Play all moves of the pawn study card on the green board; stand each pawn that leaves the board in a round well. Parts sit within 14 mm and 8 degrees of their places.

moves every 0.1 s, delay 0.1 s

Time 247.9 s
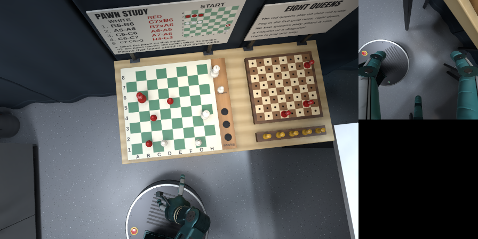C583 R500757201502597524595491530148t500416653i573542653m427542653e483675141

hold
R501497504t500506500i495497500m505497500
R503493510t500512500i490494500m510494500
R506488518502501500500t500511500i490494500m510494500
R509483526504502499500t500509500i491495500m509495500
R511480534506502499500t500506500i491495500m509495500
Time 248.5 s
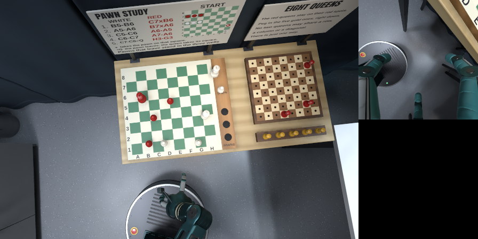C583 R501753207502597526595490529127t500428653i562536653m438536653e484675143

R513477539509503499500t500505500i491495500m509495500
R514476541511504498500t500505500i491495500m509495500
R514475541511505497500t500507500i491495500m509495500
R513476541512505497500t500508500i490494500m510494500
R513476542513505496500t500508500i490494500m510494500
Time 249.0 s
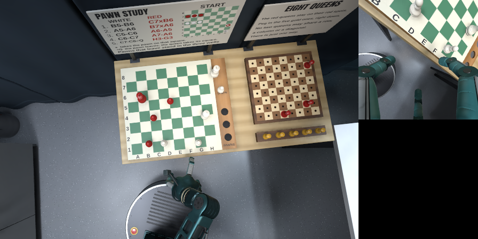C583 R509740229509590542596482519100t500438653i549528653m451528653e489675151

R513476542513506495500t500508500i490494500m510494500
R514477542512506495500t500508500i490494500m510494500
R514477542512505494500t500508500i489494500m511494500
R514478543512505494500t500509500i489494500m511494500
R513479543510505495500t500512500i495497500m505497500
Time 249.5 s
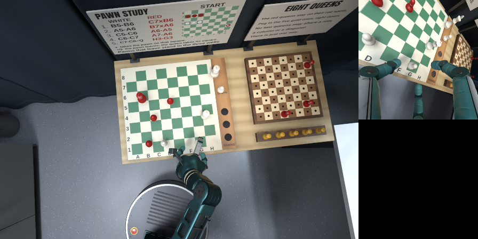C583 R517727253522577560595470504068t500451653i533519653m466519653e492674159

R514480544509505495500t500512500i495497500m505497500
R514484541508504495500t500513500
R513489538507503496500t500504499i493496498m507496498
R510497530504502497500t500513495i481489492m519489492
R508504520t500503499i497499499m503499499
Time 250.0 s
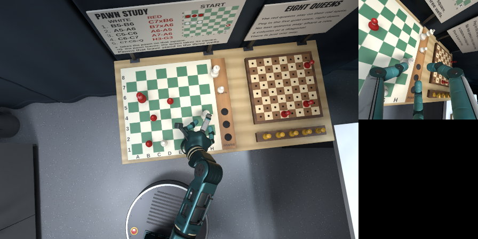C583 R524719276533565568592462491044t500466652i525514652m475514652e497671172

R505506511501500500500t500509498i493496497m507496497
Rt500497503i510506504m490506504
hold
Rt500496502
Rt500499500
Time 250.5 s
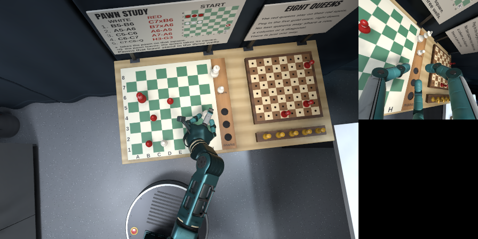C583 R526720280534564569592462490041t500470653i524514652m476514652e499669178

R500500499
R500500497 B503500500
R499500494 B506500500
R498501493 B508500500
R498501492 B510500500
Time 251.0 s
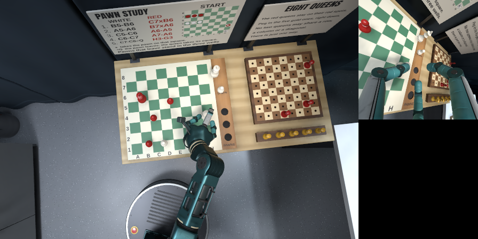C583 R526720280534564569592462490044t500470652i526515653m474515653e499670177

R497500489 B512500500
R496500487 B514500500
R496500486 B514500500
R496500487 B515500500
R496500486 B515500500
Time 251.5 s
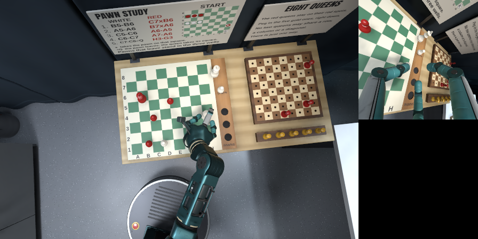C583 R526720280534564569592462491044t500470652i526515653m474515653e498672177

R497500487 B514500500
R497501488 B513500500
R497500489 B512500500
R497499491 B510500500
R498500493 B507500500
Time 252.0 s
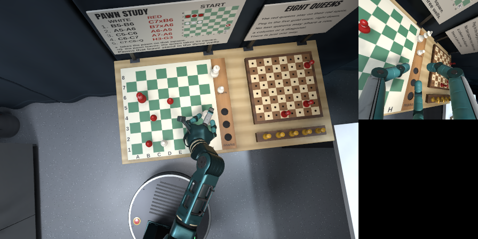C583 R526720280534564569592462491044t500470652i526515653m474515653e497674178

R499500495 B505500500
hold
hold
hold
hold
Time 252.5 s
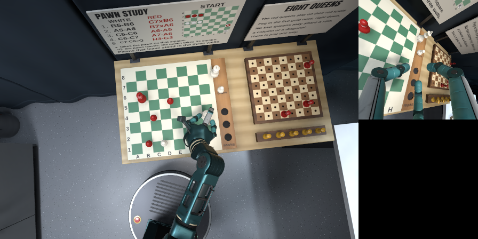C583 R526720280534564569592462490044t500470652i526515653m474515653e497674178

hold
R500499500e500505500
Re500510500
Re500512500
Re500513501
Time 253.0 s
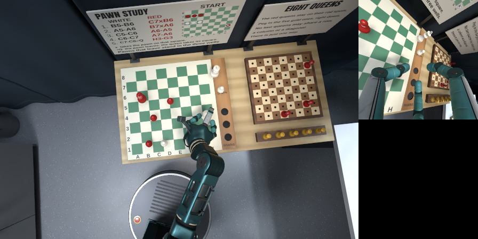C583 R526720280534564569592462491044t500470652i526515653m474515653e497676178

Re500515501
Re501517502
Re501519502
Re501520503
Re502520504
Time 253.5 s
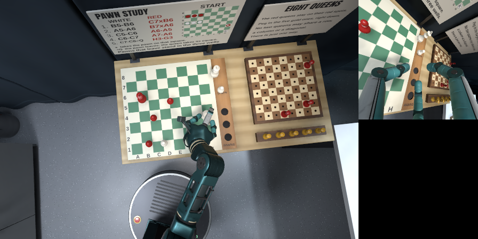C583 R526720280534564569592462490044t500470652i526515653m474515653e497685178

Re502520504
Re502519505
Re502519505
Re503519506
Re503518506
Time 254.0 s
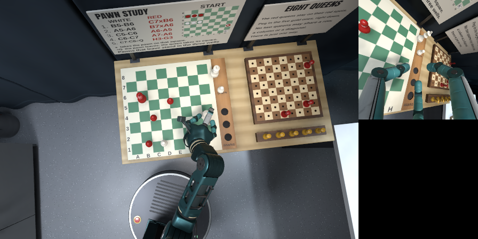C583 R526720280534564569592462490044t500470652i526515653m474515653e498696181

Re503516506
Re502514506
R500501500e502512505
Re502509504
hold
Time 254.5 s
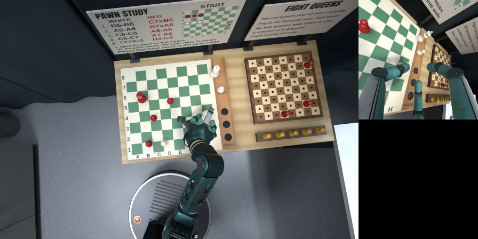C583 R526720280534564569592462491044t500470652i526515653m474515653e499704184

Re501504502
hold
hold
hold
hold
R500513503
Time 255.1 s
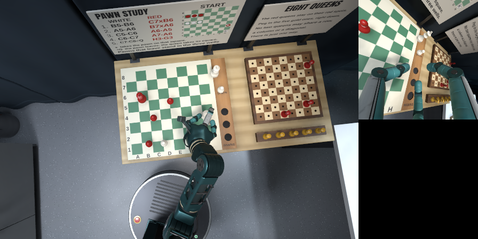C583 R526720280534564569592462490044t500470652i526515653m474515653e500706185

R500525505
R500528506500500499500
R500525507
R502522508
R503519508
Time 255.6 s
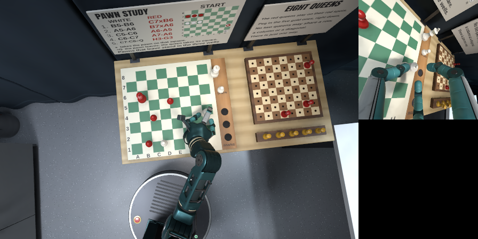C583 R526731283534564569592461490044t500470652i526515653m474515653e499707183

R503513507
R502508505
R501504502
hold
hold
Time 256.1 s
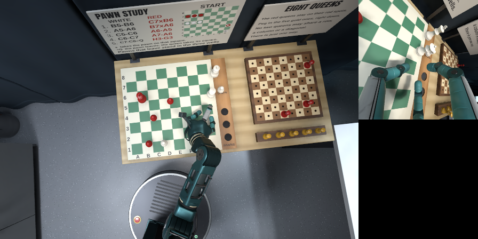C583 R527738286534564569592461490044t500470652i526515653m474515653e499706185

R498494497
R497488494
R497480497
R498475503501500500500
R503478519
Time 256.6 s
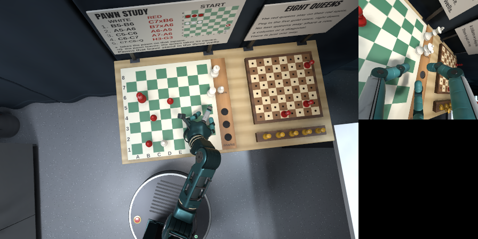C583 R526733285534564569592461490044t500470652i526515653m474515653e499706184

R509486533501499500500
R511493537
R510498532
R507503523
R504506514
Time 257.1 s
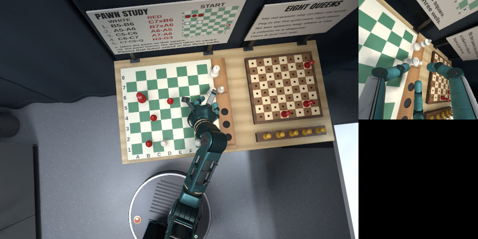C583 R530726300534563570592461491044t500470652i526515653m474515653e504701198

R502504506
hold
R500500500
hold
R500502501
R502509505500499500500
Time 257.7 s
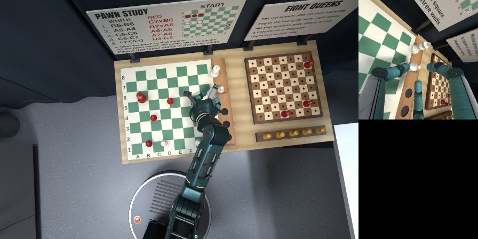C583 R531727303534563570592461491044t500470652i526515653m474515653e505700201

R504516510
R505519512
R505517512
R503513509
R502509505
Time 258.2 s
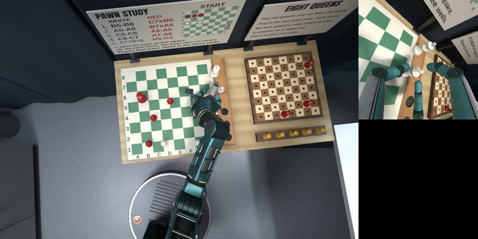C583 R533735309533563570592461491044t500470652i526515653m474515653e507697205

R501504502
hold
hold
Rt500505500i495497500m505497500
Rt500511500i490494500m510494500
Rt500512500i489494500m511494500
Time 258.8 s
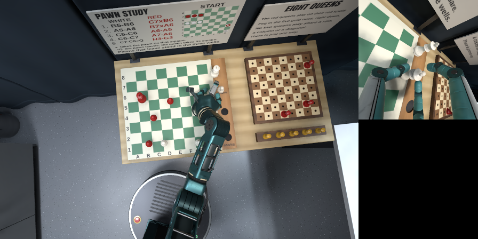C583 R534738310533563570592461491042t500471652i525515653m475515653e507697206

R500500500t500504500i497498499m503498499
Rt500504498i493496497m506496497
Rt500507497i491495496m510494496
R500498500m509495497
R499495500t500505499i496498499m505497498
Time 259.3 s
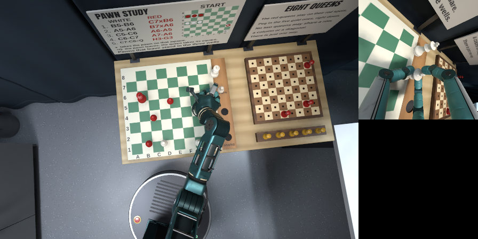C583 R534738310533563570592461491017t500482651i513508651m485508651e507697206

R495492497
R489492493500499500500m505497497
R480493489
R470495484500499500500
R466498481500499500500m506496497
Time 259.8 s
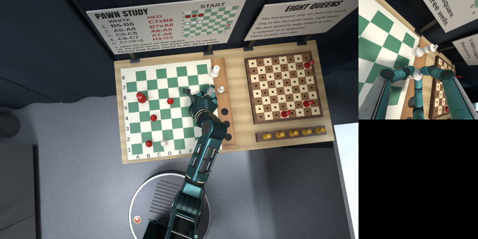C583 R529734307532563571592461492015t500483652i512507651m486508651e505699203

R468501481500499499500t500505497i496498498m506496497
R474504485500499500500m506496497
R481507490500499500500m506496497
R489508494
R495508497
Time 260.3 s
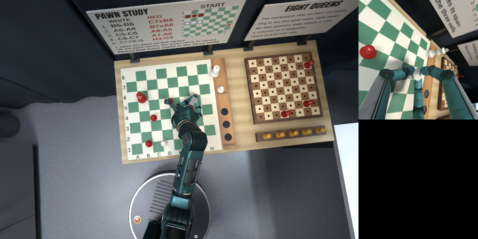C583 R514735298531563571592461494015t500483651i512507651m486508651e498704193

R498505500
hold
R500500500
hold
hold
R500501500t500503499i498499499m503498499
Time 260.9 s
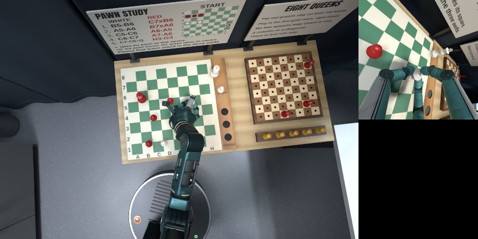C583 R512737298531563571592461494015t500483651i512507651m486508651e497704192

Rt500499500i499500500m501500500
Ri501500500m499501500
Rt500498500i501501500m498501500
R500501500t500498500i502501500m498501500
Rt500497500i503502500m497502500
Rt500491500i509505500m491505500
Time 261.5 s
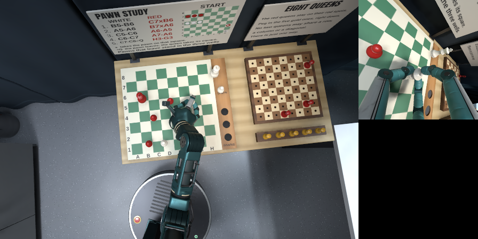C583 R512738298531563571592461494019t500481652i514508651m484509651e497704192

Rt500490501i511506501m488507501
Rt500493501m492505501
Ri505503501
R500499499t500503500i498499500m502499500
R498494495t500505500i497498500m504498500
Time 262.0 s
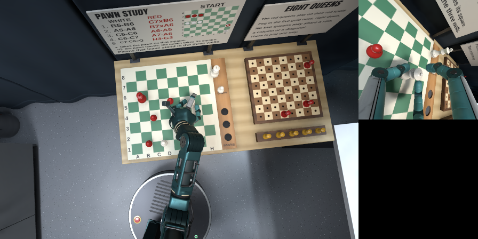C583 R512738298531563571592461494042t500471652i525514652m474515652e497704192

R498488490
R503483484501500500500t500501500i500500501m501500500
R511482482502500500500t500504499i495497499m505497499
R527490491502499499500t500501500i499499500m502499500
R541499505503499498500t500502499i497498499m503498499
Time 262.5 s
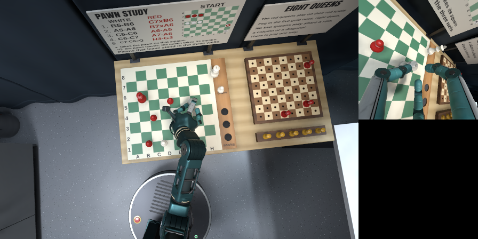C583 R514731291531562572592461494034t500476652i522512652m477513652e497706187

R546506517503500499500t500499501i501501501m500500501
R543509523502500499500
R536510524502499499500
R527509523
R518508519501500499500
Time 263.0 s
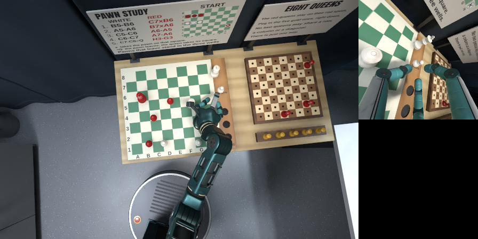C583 R536734300531558576591459494031t500476653i521512653m479512653e506702196

R511507514
R505505507
hold
hold
hold
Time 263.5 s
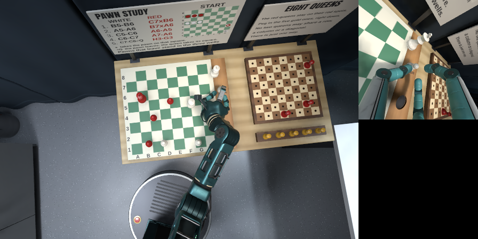C583 R542737306531557576591459493031t500476653i521512653m479512653e510698202

R502506506
R504512513
R505514514
R505512512
R504509509
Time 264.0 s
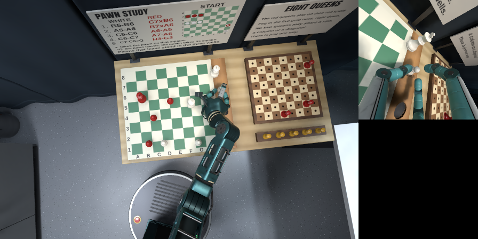C583 R543741310532557576591459493031t500476653i521512653m479512653e512695206

R502506506
R501503503
hold
hold
hold
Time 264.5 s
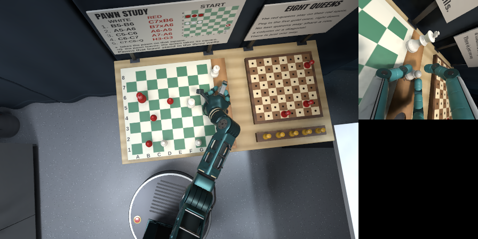C583 R544744313532557576591459493031t500476653i521512653m479512653e514693210

Rt500506500i495497500m505497500
hold
Rt500506500i495497500m505497500
Rt500506499i495497499m505497499
Rt500503499
Rt500504498i495497498m505497497
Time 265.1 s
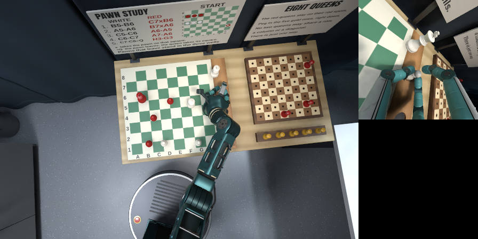C583 R544744313532557576591459493018t500483653i515509653m484509653e514693210

R500498500t500504498m506497497
R500495499m505497498
R499490497m504498499
R499485494
R496478490500499500500
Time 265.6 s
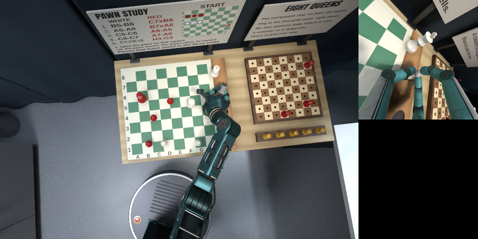C583 R544742313532557576591459493013t500485652i512507652m486508652e513694209

R490472484500498500500
R482469479500498500500
R472470476500497500500
R464475475500496500500
R459481477500495500500
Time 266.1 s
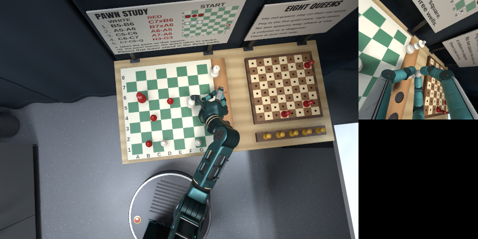C583 R536727303529557577591459497013t500485652i512507652m486508652e508700200

R455487480500495500500
R452492482500495500500
R450497484500494500500
R450500487501494500500
R450503490501495501500
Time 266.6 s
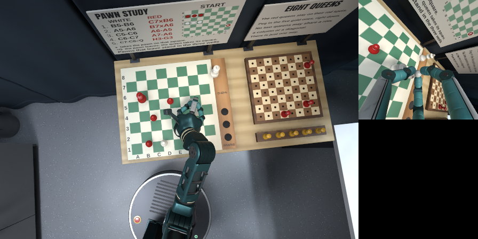C583 R511720292522557579591458505013t500485652i512507652m486508652e498705189

R450506491500495501500
R450509493500494500500
R450512496500494500500
R450513499500495500500
R451516500500495500500
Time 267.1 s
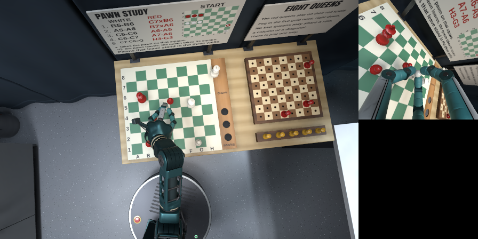C583 R484724288514556581590458514013t500485652i512507652m486508652e491707182

R453519502500495501500
R454522506500495501500
R460523508500496500500
R468522509500497500500
R477519508500498501500
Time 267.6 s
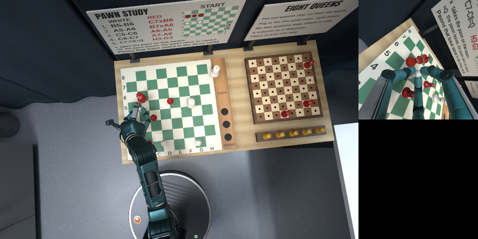C583 R458735290507557582588458521013t500485652i512507652m486508652e486707184

R486516507500498501500
R493513505
R497509502
R499505501
hold
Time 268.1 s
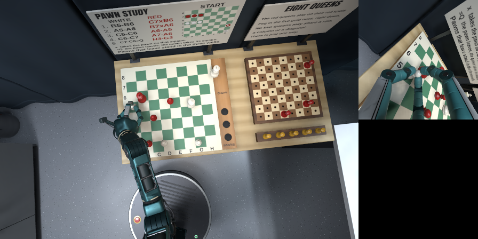C583 R451743293505557582588459523013t500485652i512507652m486508652e484706187

R500500500t500502499i498498498
hold
hold
R500501500t500501500i499499500m502499499
R500502500t500501500i500500501m500500501
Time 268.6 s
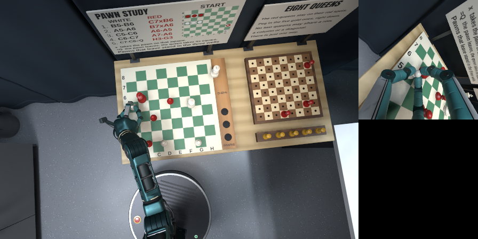C583 R450744293505557582588459523013t500485652i512507651m486508652e484706187

Rt500499500i501500500m499501500
Rt500498500i501501500m498501500
Rt500497500i502501500m497501500
Rt500497500i503501500m497502500
Rt500493500i507504500m494504500
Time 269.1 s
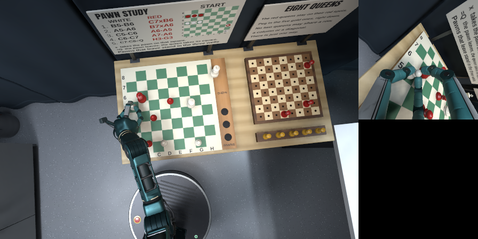C583 R450744293505557582588459523018t500483652i514508652m485509653e484706187

hold
Rt500496500
R500498499t500498500i503502501
R500493494t500494500i506503501m495503500
R501485489499500500500m495503500
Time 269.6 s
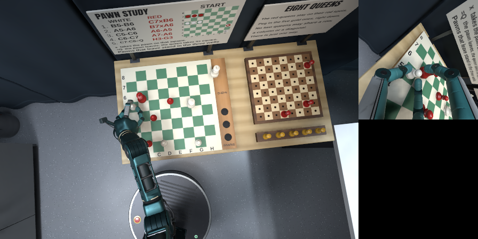C583 R450744293505557582588459523032t500476652i521512652m479512653e484706187

R506474490497499500500
R512466496495499500500
R517464508495499500500
R519469516495499500500
R515483518
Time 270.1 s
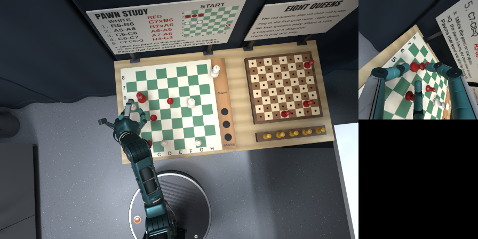C583 R455730291503561579588461527043t500470652i526515653m474515653e485705189

R509496515498500500500
R504500508
hold
R500500500
hold
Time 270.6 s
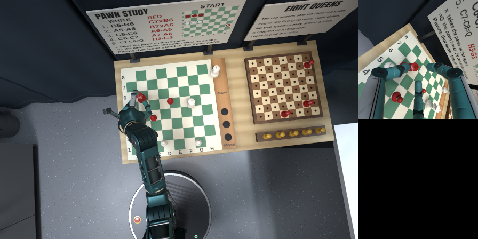C583 R459726297503564577588462529043t500470652i526515653m474515653e485703196

R500502502
R500510507
R501517512
R501519513
R501516512
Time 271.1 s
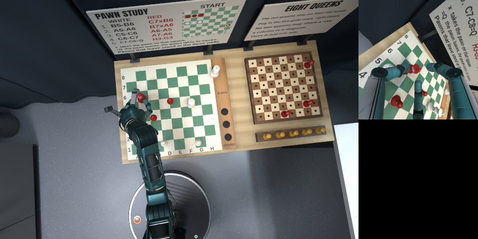C583 R460730300503564577588462529043t500470652i526515653m474515653e485702198

R500512509
R500509506
hold
hold
hold
